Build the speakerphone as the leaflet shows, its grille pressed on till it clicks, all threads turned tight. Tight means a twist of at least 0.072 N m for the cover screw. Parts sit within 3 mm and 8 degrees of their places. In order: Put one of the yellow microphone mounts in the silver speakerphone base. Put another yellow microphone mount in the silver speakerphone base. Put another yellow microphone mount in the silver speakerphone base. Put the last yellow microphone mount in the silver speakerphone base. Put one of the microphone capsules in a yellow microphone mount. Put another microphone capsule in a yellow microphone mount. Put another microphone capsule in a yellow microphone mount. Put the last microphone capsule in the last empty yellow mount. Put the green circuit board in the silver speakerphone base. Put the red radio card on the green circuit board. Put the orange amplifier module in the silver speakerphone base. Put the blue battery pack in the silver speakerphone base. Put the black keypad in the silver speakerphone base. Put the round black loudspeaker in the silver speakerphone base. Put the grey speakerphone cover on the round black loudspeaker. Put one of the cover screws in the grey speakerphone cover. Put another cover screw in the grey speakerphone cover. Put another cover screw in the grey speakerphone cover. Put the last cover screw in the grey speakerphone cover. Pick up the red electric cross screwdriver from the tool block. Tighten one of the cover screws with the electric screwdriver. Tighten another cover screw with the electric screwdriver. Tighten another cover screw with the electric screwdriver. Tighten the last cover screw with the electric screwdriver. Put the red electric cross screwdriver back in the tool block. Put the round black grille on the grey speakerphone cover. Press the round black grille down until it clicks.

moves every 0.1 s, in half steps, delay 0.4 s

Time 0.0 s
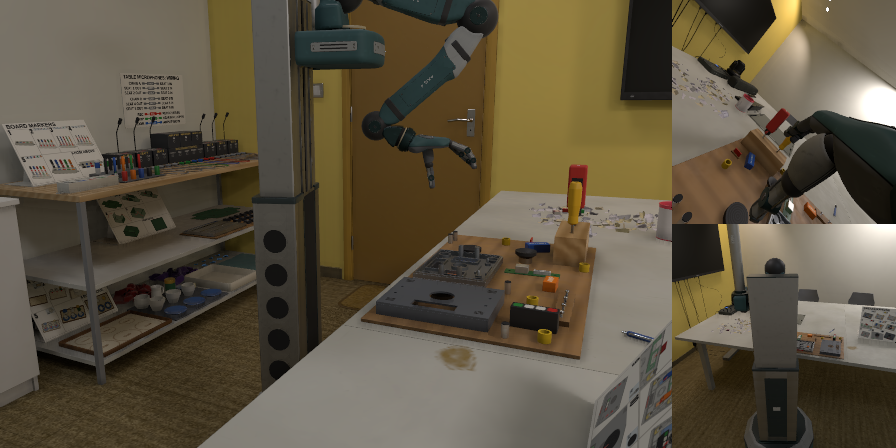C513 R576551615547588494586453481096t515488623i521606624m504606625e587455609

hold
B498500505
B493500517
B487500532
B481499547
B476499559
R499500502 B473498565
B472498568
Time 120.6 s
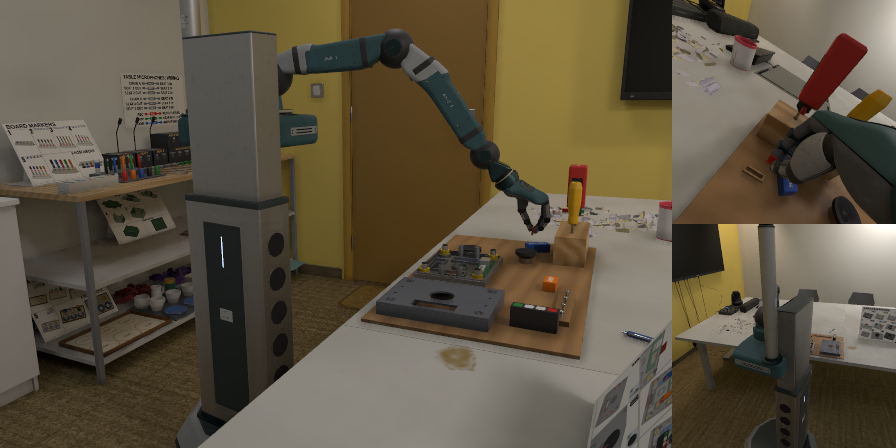C513 R630585609515597517588495452000t515539624i524554625m506553625e539471624

hold
hold
R500500500500500500500
hold
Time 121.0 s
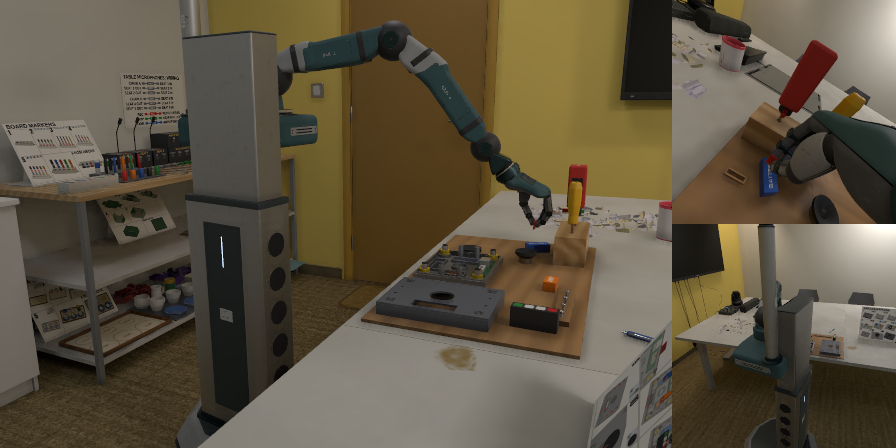C513 R629581604516597517586495450000t515539624i524554625m506553625e537466621

B497500502
B490500508
B479500517
B467499527
R498498499 B457499535
R499498502 B449498540
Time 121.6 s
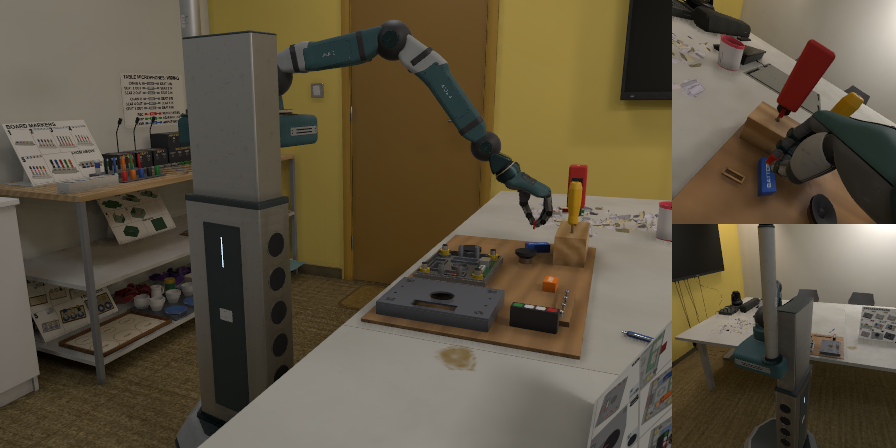C513 R629581603515597517586495449000t515539624i524554625m506553625e537466621

B442498545
B438497548
B436497549
B435497549
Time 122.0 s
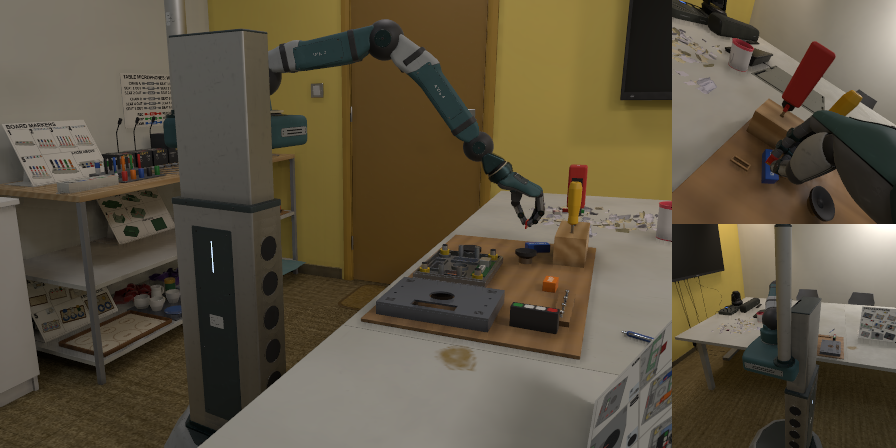C513 R623580605514597518590495456000t515539624i524554625m506553625e530466616

B437497547
B441497545
B447498539
B455498533
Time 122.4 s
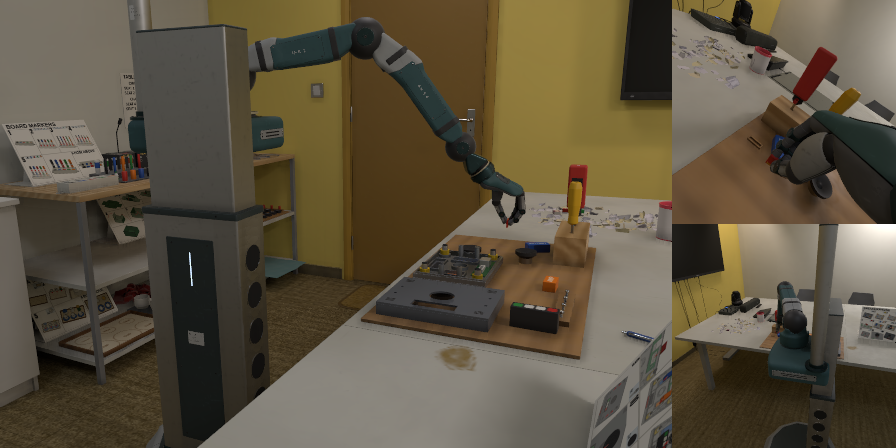C513 R611580608511597520595495469000t515539624i524554625m506553625e517466605

B465499527
B475499519
R502502501 B486499510
R501500498
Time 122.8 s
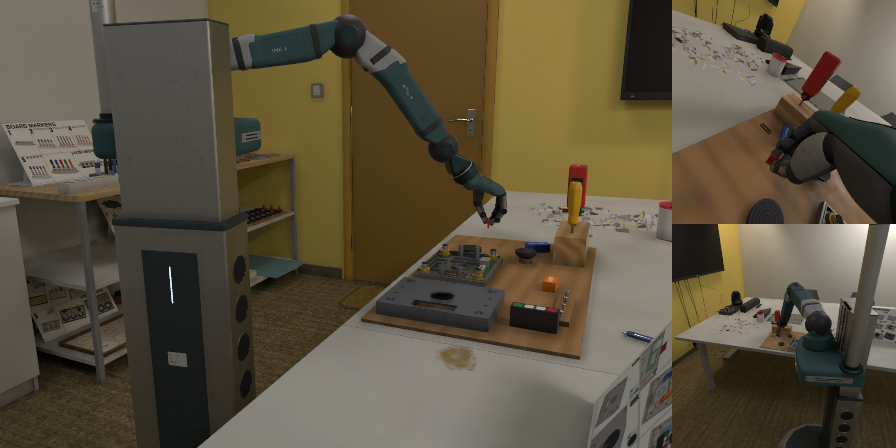C513 R599580608509597521598495483000t515539624i524554625m506553625e507466593

hold
hold
R500500500
hold
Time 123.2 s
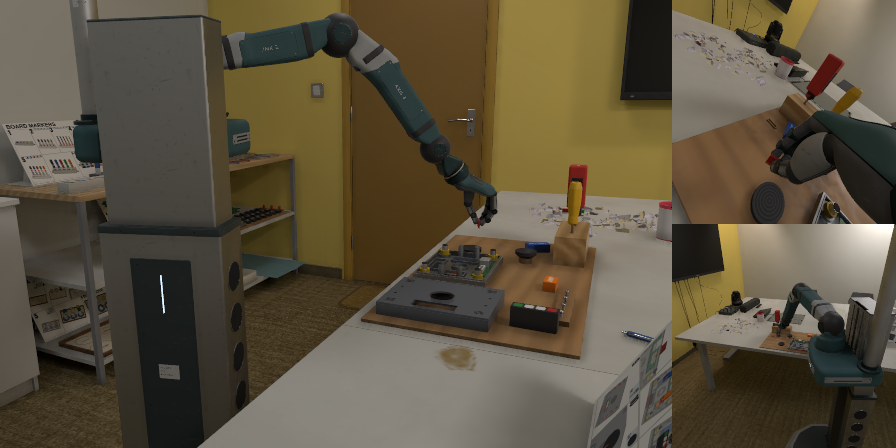C513 R593580608507597522599495489000t515539624i524554625m506553625e502466587

hold
R496500486500502500500 B500500500
R493502467500506500500
R488502444500510500500
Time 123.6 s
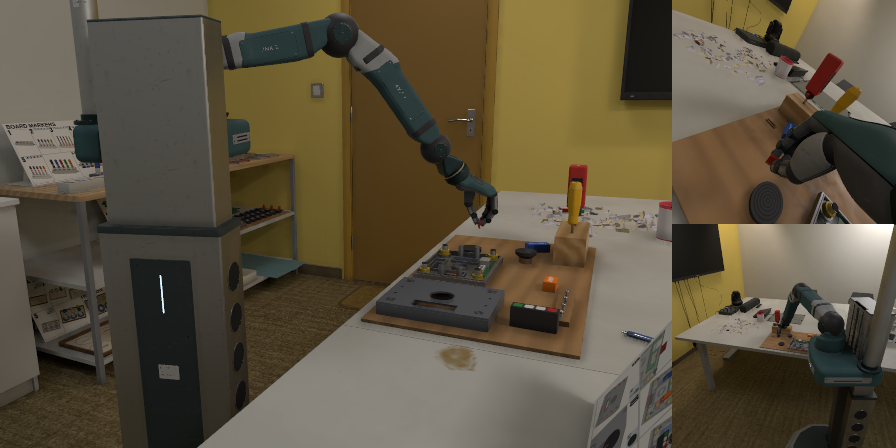C513 R594580607507597522599495489000t515539624i524554625m506553625e502466586

R483504425500512500500
R478504411500514500500
R479504404500516500500
R479506401500518500500
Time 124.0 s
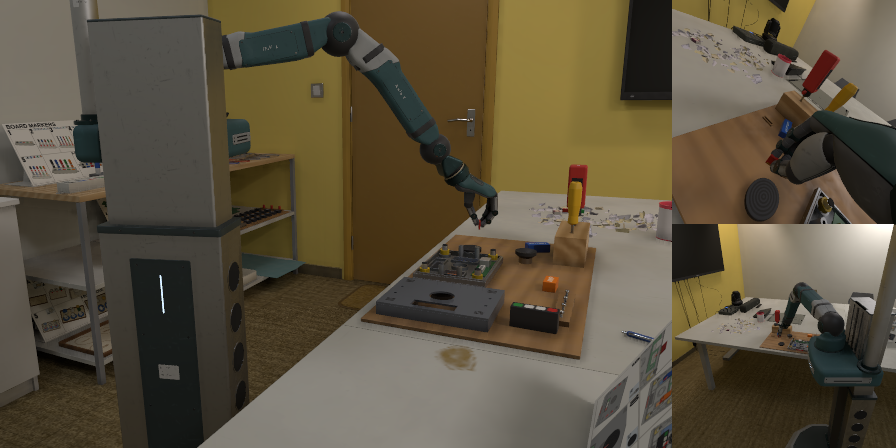C513 R593581604508597521599495487000t515539624i524554625m506553625e502465585

R476506402500518500500
R477506403500516500500
R479506404500516500500
R481508411500516500500
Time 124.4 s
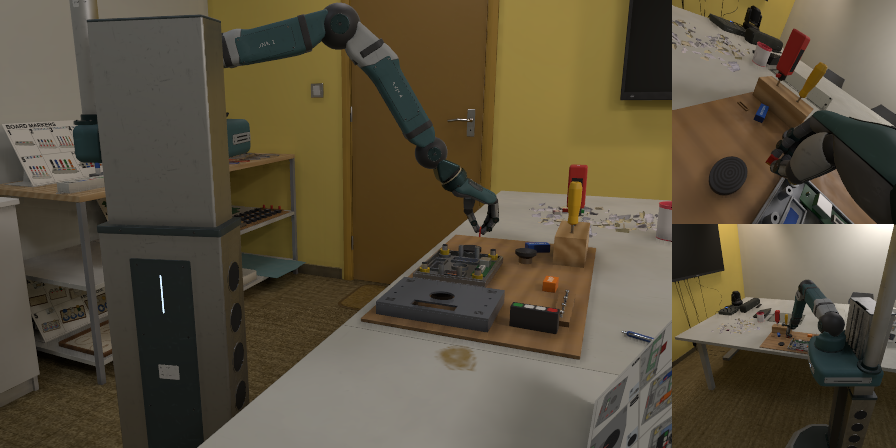C513 R589581586510597521597495476000t515539624i524554625m506553625e502462576

R483512425500514500500
R486516440500510500500
R489518456500508500500
R494518475
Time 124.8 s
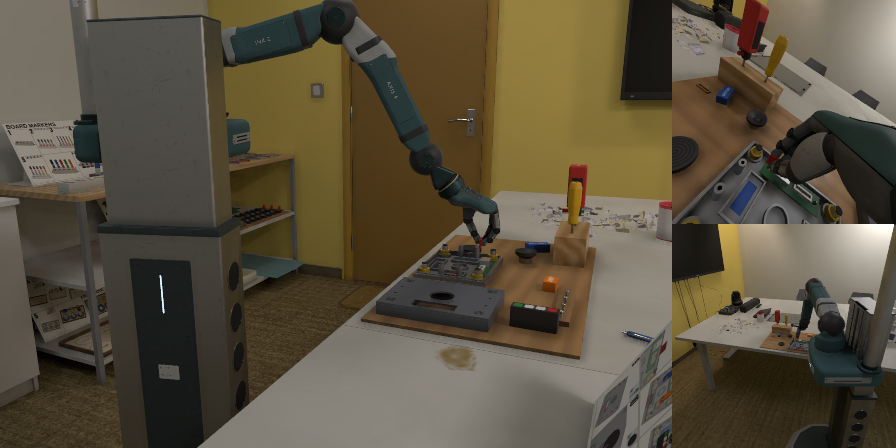C513 R584583565513597520593495464000t515539624i524554625m506553625e501460566

R499516492
R500510497
hold
hold
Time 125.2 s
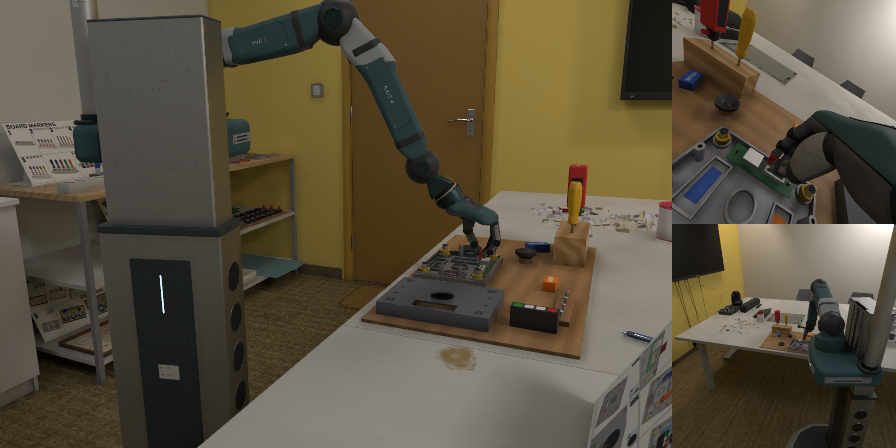C513 R581586552515597519589495456000t515539624i524554625m506553625e501462559

hold
hold
R500502497
R498502496
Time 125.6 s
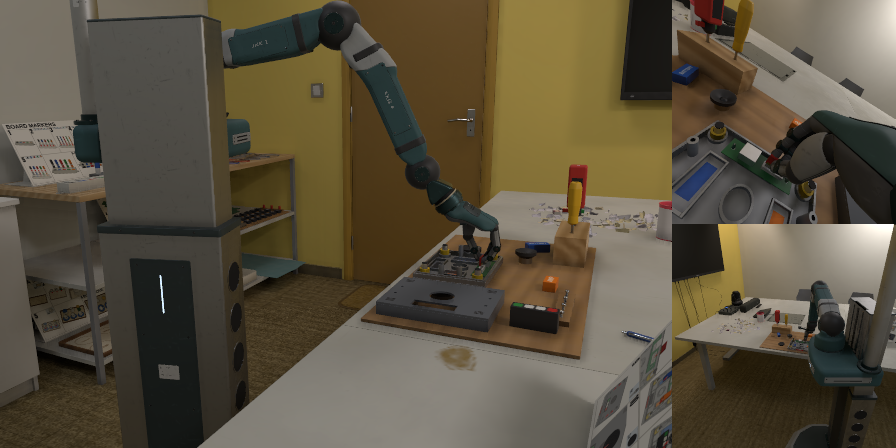C513 R581588551515597519589495455000t515539624i524554625m506553625e501464559

R498504499
R500506500
R500508500
R500510500
R500510500
R498512499
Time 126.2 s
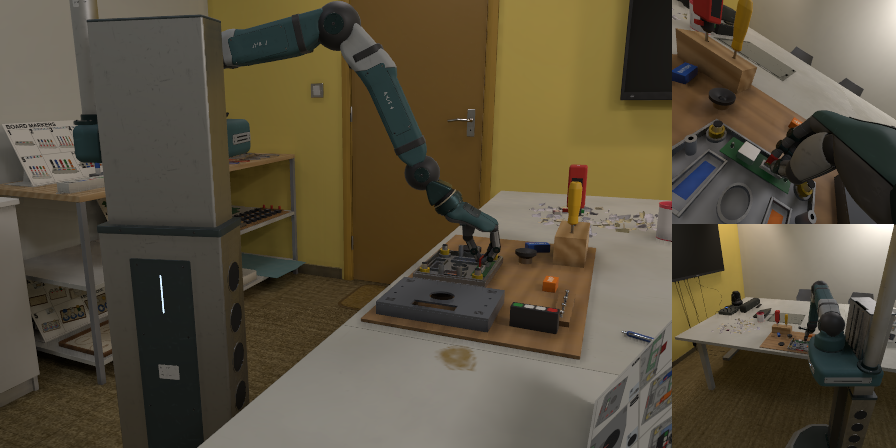C513 R581589550515597519589495455000t515539624i524554625m506553625e502464558

R500498500500500500500
hold
hold
hold
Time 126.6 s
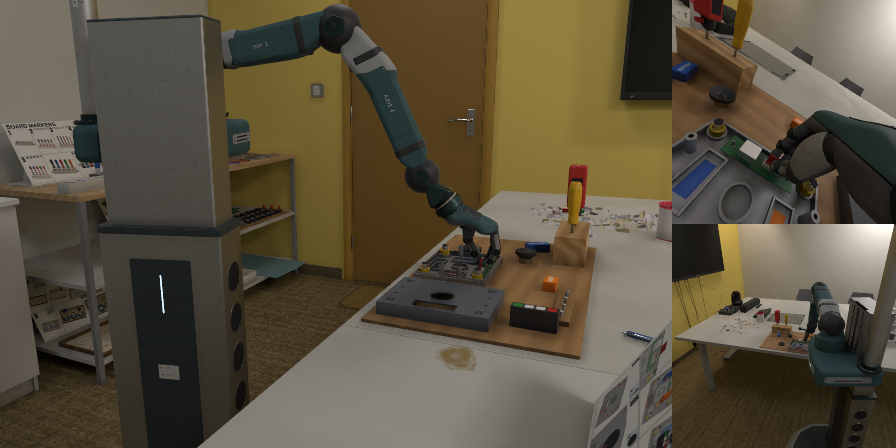C513 R581590550515597518589495455000t516540624i524554625m506553625e502466558

hold
hold
hold
R498500499
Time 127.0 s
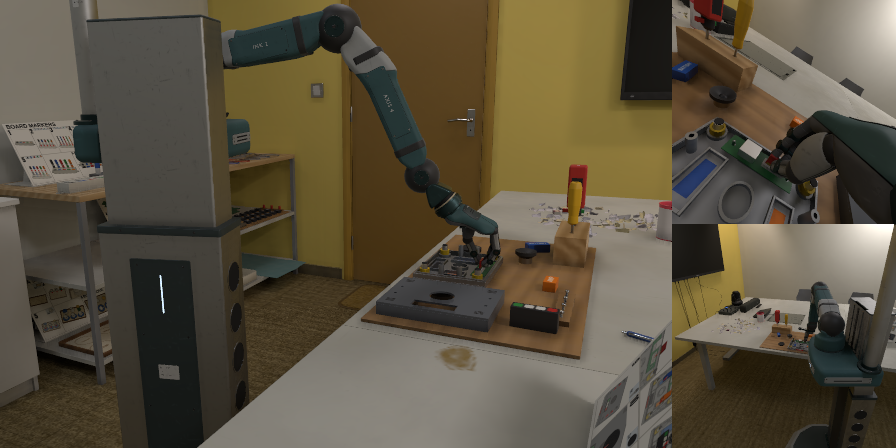C513 R581590550515597518589495455000t515540624i524554625m506553626e502465558

R498504499
R500506500
R500508500
hold
Rt502514495i499494498m499492496
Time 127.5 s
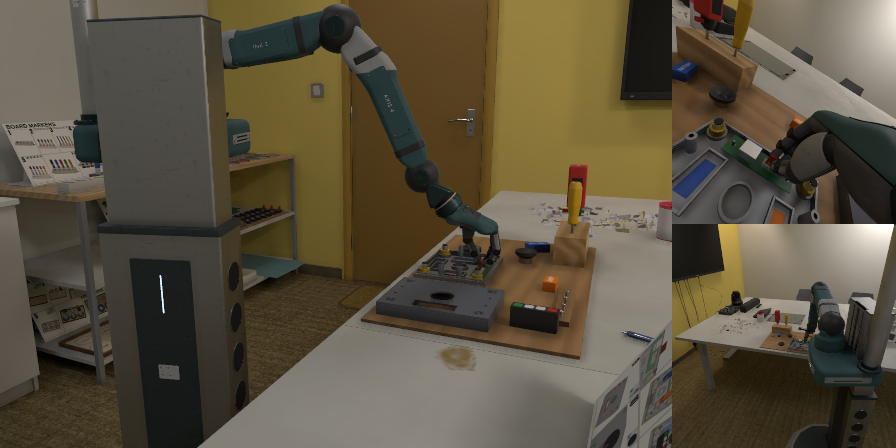C513 R581590550515597518589495455000t515540624i524554625m506553626e502465558

hold
hold
Rt501510497i499496499m500494497
Rt500503499i500499499m500498499
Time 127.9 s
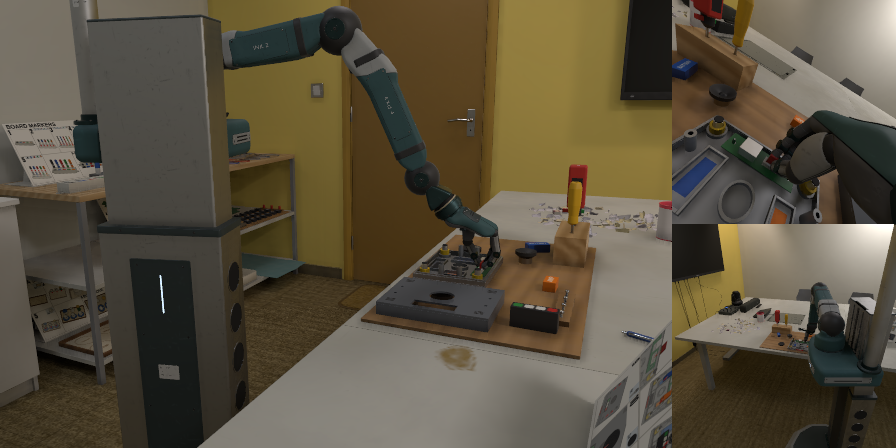C513 R581591550515597518589495455000t515540624i524554625m506553626e502466558

Rt500499500i500501500m500501500
Rt500497500i500503500m500504500
Rt500496500i500504500m500505500
Ri500504500
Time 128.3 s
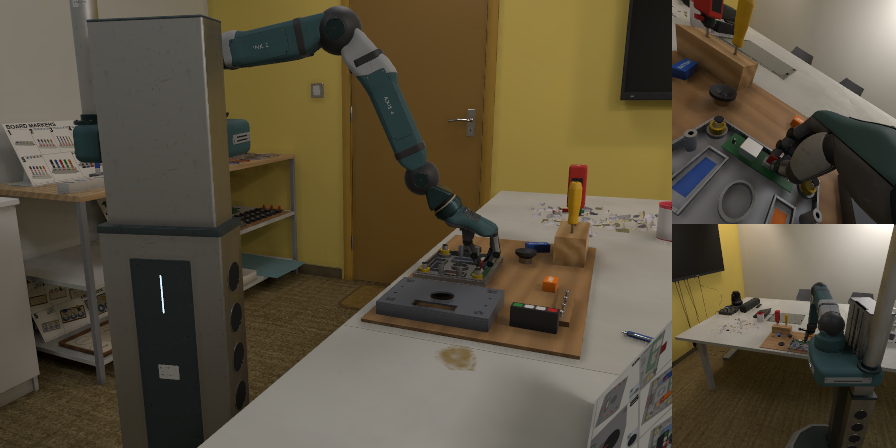C513 R581591550515597518589495455000t516539624i524554625m506553626e502466558

Rt500498500m500504500
hold
R502496501t500499500
R502484501
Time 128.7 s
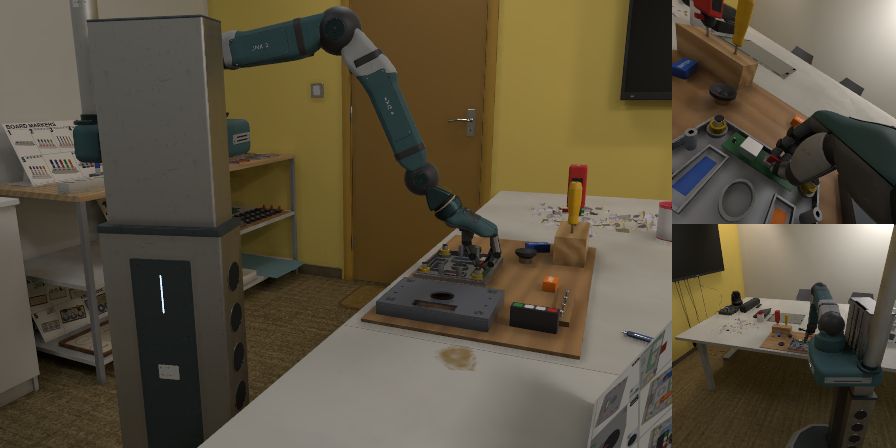C513 R581592550515597518589495455005t515536624i524557625m506556626e502467558

R499470504500498500500
R501462518500496500500
R504462534500494500500
R506470541500492500500
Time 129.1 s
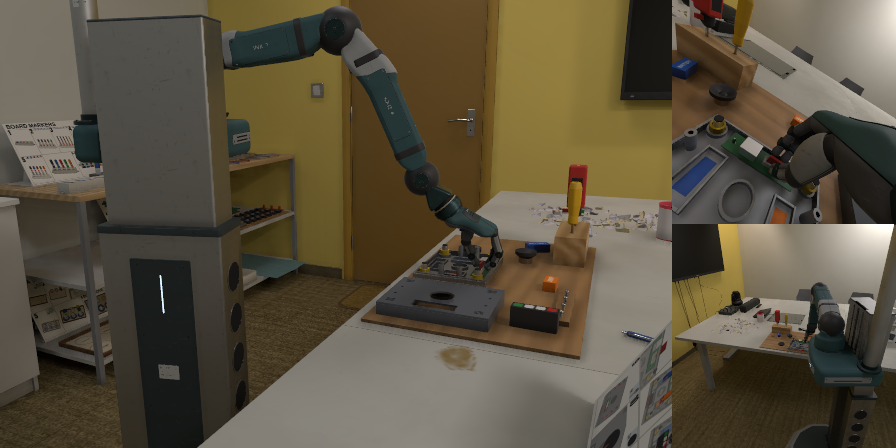C513 R581591550515597518589495455010t515535624i524560625m506560626e502466558

R505480539500492500500
R504488531
R503492522500496500500
R501496511
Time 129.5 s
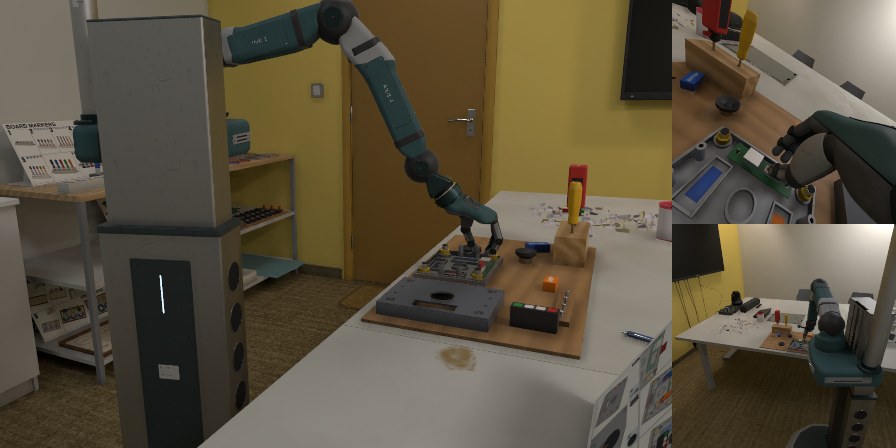C513 R581584554515597519590494458011t515534624i524560625m506560626e501460560

hold
hold
B499500501
B491500507
